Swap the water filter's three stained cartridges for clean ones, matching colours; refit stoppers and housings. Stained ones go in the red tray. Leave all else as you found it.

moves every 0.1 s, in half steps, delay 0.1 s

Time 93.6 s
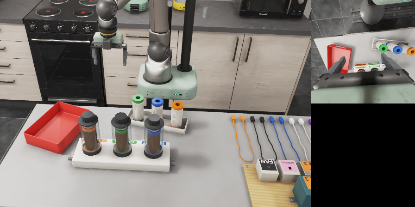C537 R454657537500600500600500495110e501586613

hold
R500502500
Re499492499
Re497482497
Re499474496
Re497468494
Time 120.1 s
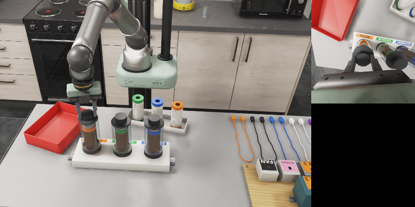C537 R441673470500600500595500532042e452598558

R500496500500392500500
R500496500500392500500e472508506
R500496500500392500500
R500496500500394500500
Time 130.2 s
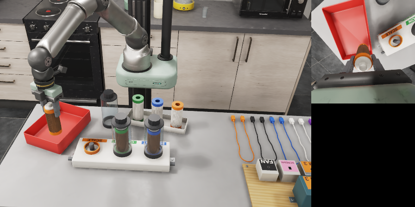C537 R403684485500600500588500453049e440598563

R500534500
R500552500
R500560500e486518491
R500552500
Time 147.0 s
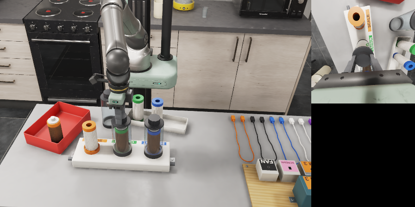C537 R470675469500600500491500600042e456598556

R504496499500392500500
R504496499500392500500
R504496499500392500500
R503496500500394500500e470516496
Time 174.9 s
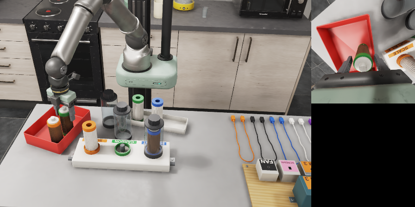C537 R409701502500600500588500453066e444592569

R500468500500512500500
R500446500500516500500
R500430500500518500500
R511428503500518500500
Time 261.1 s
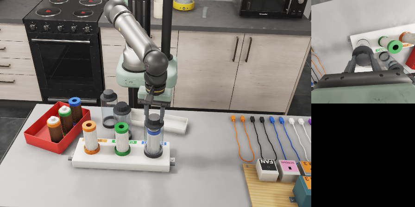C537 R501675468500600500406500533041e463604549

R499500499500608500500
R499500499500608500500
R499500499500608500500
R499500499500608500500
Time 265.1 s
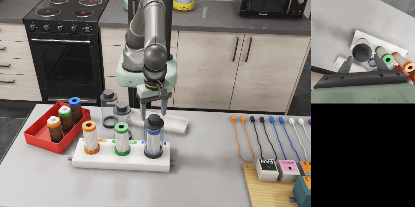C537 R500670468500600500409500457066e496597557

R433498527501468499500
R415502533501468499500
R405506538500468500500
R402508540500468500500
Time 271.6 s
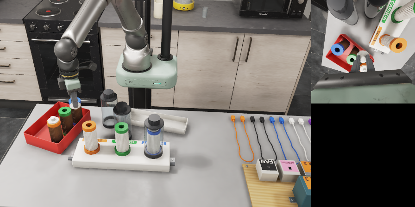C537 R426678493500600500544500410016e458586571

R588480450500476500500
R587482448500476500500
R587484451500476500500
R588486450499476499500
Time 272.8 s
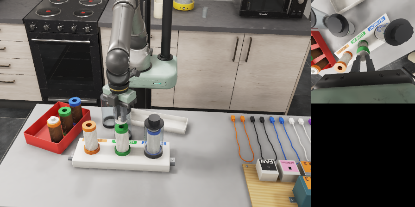C537 R471676468500600500586500449016e471595556

R497504500500490500500
hold
R500500500
hold
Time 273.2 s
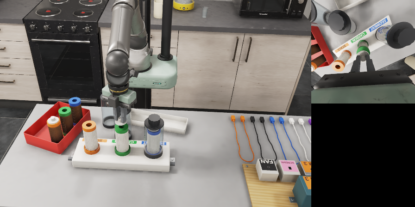C537 R471676468500600500588500453016e471595556

hold
R500510503
R501518501
R500522500
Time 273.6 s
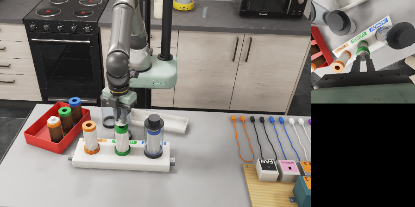C537 R471678469500600500588500453016e471595556

R500522500
R500524500
R500528500
R500530500
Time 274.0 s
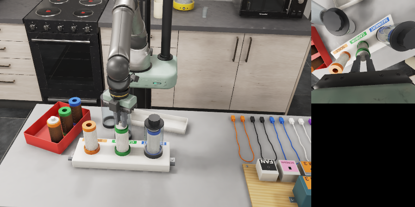C537 R471682468500600500588499453016e471596555

R500530500
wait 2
R500524500
R500518500
R500512500
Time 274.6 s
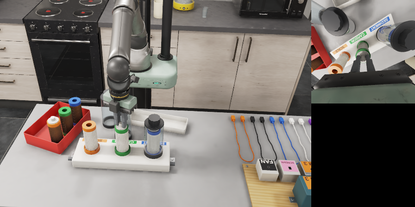C537 R471682468500600499588499453016e471596555

R500508500
hold
hold
R500514500
R500522500
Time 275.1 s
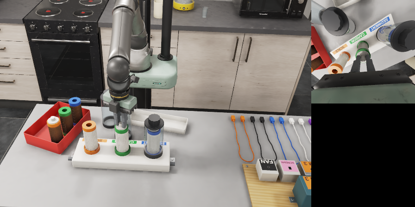C537 R471682468500600499588499453016e471596555

R500530500
R500536500
hold
hold
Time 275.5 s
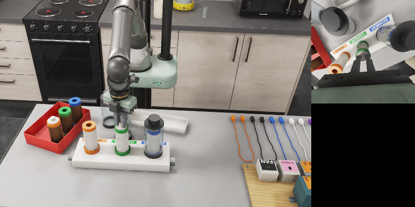C537 R471682468500600499588499453016e471596555

R500524500
R500516500
R500510500
R500504500
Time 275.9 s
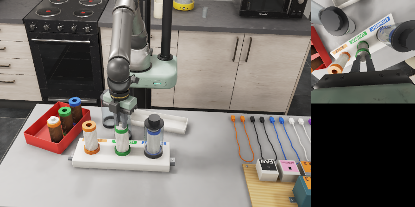C537 R471683468500600499588500453016e471596555

hold
hold
R500504500501500501510
hold
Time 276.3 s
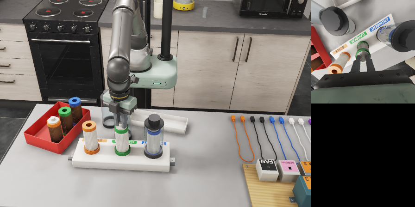C537 R471682468500600500588500453019e471597555

hold
hold
R500498500500492500500
R500490500500476500500
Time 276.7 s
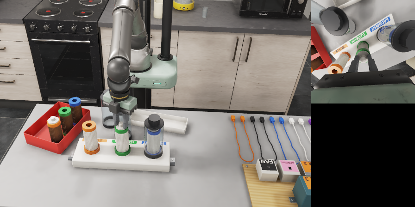C537 R471683468500600500589500454026e471597555

R500478500500466500500
R500468500500464500500
R500464503500464500500
R500466511500466500500
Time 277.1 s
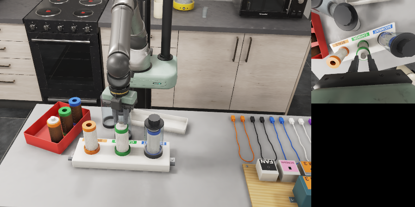C537 R471677469500600500597500478026e470596556

R498472524500466500500
R498480538501464499500
R498486549501464499500e484468544
R495490558500466500500
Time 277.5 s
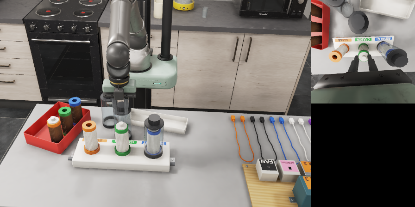C537 R470671477500600500600500509026e467589564

R494494562500466500500
R497498562500464500500
R497502559500464500500
R495506555500464500500
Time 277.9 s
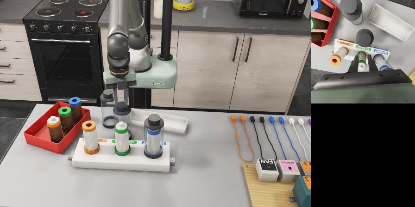C537 R469670489500600499595500532026e466583573

R496510547501466501500
R498514535503466500500
R500516523501464499500
R499516513500464500500
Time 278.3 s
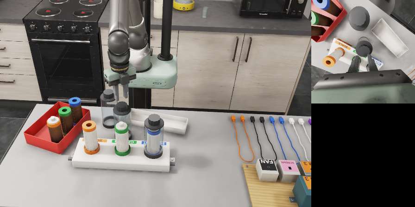C537 R468673498500600500582500557026e466579581

R499512507500466500500
R500510503500466500500
R500508500500464500500
R500504500500464500500
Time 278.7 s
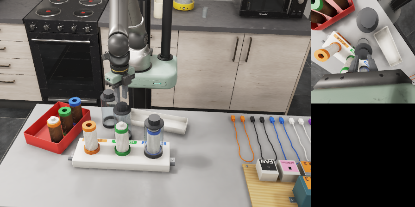C537 R468676499500600500561500579026e464579582

R500502500500470500500
R500502500500480500500
R500502500500490500500
hold
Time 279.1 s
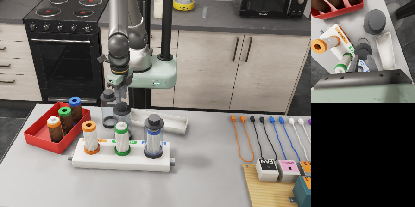C537 R468676499500600500547500588026e463579581

hold
R500500500500502500530
hold
R500500500500500500500
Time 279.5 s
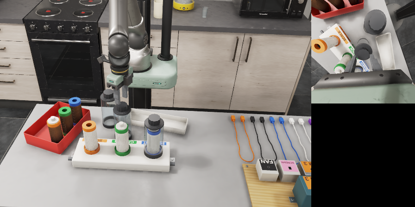C537 R468676499500600500547500588056e463579581

hold
R500502500
R500512500
R500524500
R500534500
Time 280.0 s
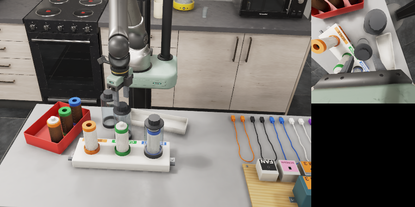C537 R468679499500600500547500588056e463580580

R500536500
R501528499
R500520500
R500510500
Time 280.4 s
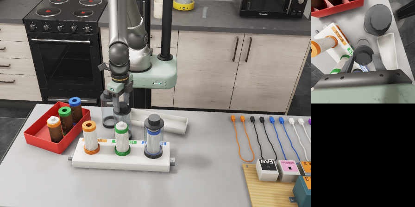C537 R468685499500600500547500588056e462581578

hold
hold
R500500500500500500460
R500500500500500500460
R500500500500500500460
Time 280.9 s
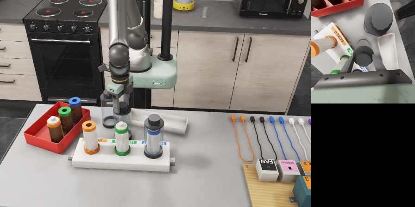C537 R468686499500600500547500588041e462581577

R500500500500500500490
R500498500500498500490
R500486500500484500490
R500468500500470500500
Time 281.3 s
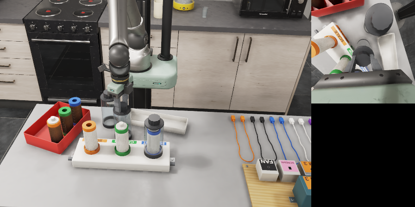C537 R468685499500600500542500591041e462581578

R500448500500464500500
R500434497500464500500
R500424494500464500500
R501418493500464500500
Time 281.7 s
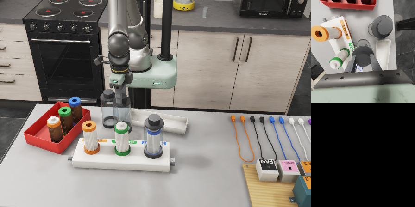C537 R468671499500600500515500599041e462579583

R501416490500464500500
R501416484500464500500
R500418477500464500500
R502422470500464500500
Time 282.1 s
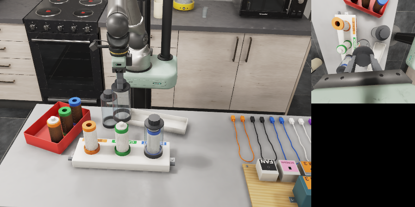C537 R469654496500600500491500600041e462578585

R503428460500464500500
R503436449500462500500
R503452435500464500500
R503468426500464500500
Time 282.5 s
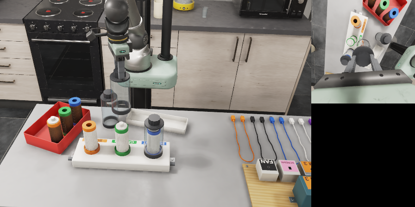C537 R469637484500600501459499591041e460584574

R506488426499464499500
R505506434499464499500
R503530452499464501500
R503554469499464501500
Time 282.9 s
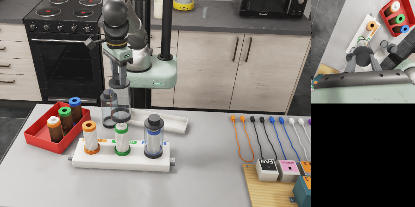C537 R471639470500600500435500576041e460594559

R501568487499464499500
R499578496499464499500e473508498
R499582501500464500500
R501578501500464500500
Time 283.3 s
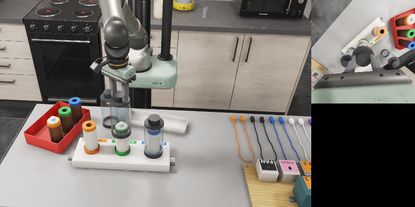C537 R471656468500600500416500555041e456597558

R501566501500464500500
R499552501500464500500
R500536500500464500500
R501522501500464500500
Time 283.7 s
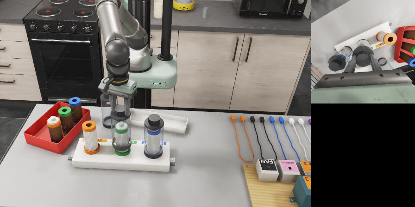C537 R471668469500600500405500532041e453599557

R500512500500464500500
R500508500500466500500
R500504500500476500500
R499502501500486500500
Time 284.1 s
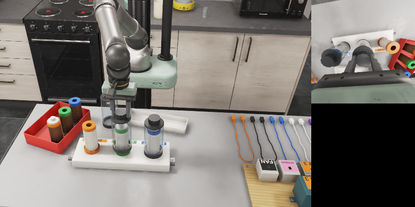C537 R471671468500600500400500507041e451600556

hold
R500500500500498500500
hold
R500498500
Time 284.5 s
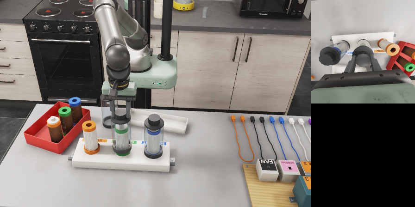C537 R471671469500600500400500502041e450600556

R500498500500498500500
R503504500500488500500
R503510500500480500500
R501512501501482499500
R501512501501488499500
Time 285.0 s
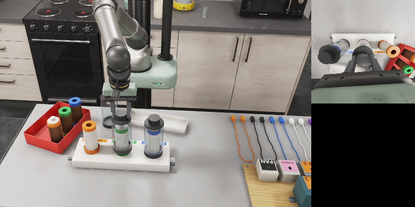C537 R471672468500600500400500493041e450601556

R500512500
hold
hold
R497506500
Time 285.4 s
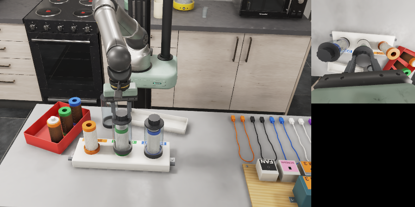C537 R472672469500600500401500488041e450601555

R497500500
R500494500500500500500
R500490500
hold
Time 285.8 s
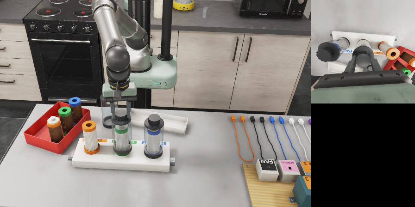C537 R471672469500600500401500488041e449601556

hold
hold
R500504500
R500510500
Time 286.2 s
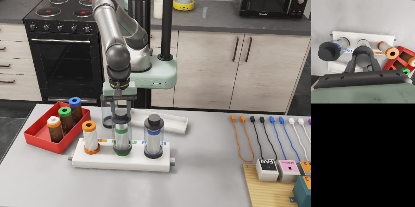C537 R471671469500600500401500488041e449601556

R500512500
R500510500
R500506500
hold
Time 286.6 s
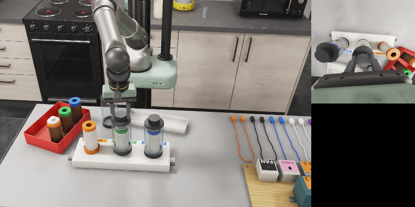C537 R471673469500600500401500488041e449602555

hold
R503502500500528500500
R503502500500560500500
R503502500500584500500
R503502500500600500500
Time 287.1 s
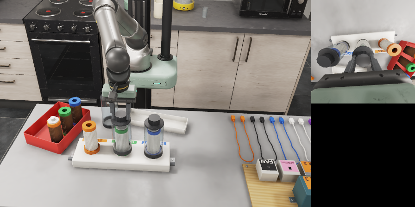C537 R471673469500600500401500510041e451601556

R503502500500608500500
R503502500500610500500
R503502500500608500500
R503502500500608500500
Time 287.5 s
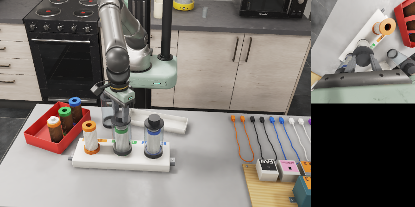C537 R471673469500600500438500579041e456598556

R501502499500608500500
R501502499500608500500
R501502499500608500500
R501500499500608500500
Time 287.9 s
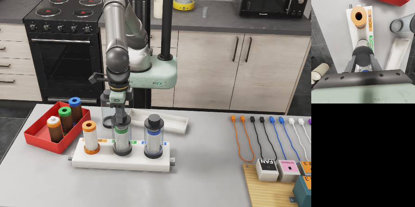C537 R471674469500600500527500596041e463596557

R501500499500608500500
R501500499500608500500
R501500499500608500500
R501500499500608500500
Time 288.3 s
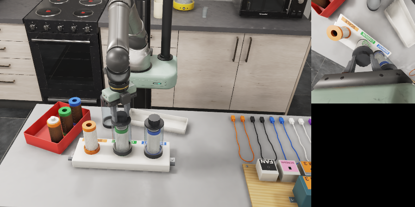C537 R471674469500600500584500554041e467595557

R501500499500608500500
R500500497500610500500e516500496
R500500497500608500500
R500498497500608500500
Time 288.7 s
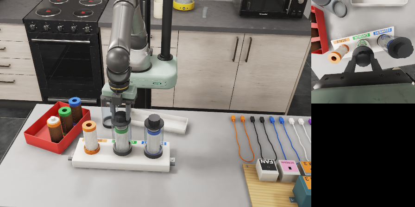C537 R471674469500600500596500473041e472594557

R500498497500608500500
R500498497500608500500
R499498499500608500500
R499498499500608500500
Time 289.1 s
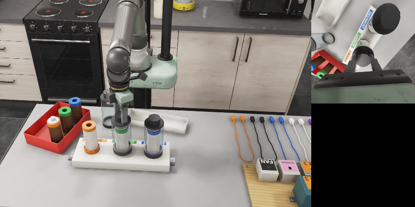C537 R471674469500600500545500411041e477594557

R499498499500608500500
R499498499500608500500
R499498499500608500500
R499498499500608500500
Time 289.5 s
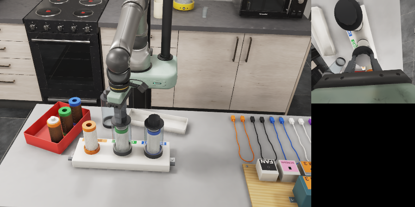C537 R471674469500600500464500407041e482595556

R499496499500608500500
R499496499500606500500
R499496499500596500500
R499496499500580500500
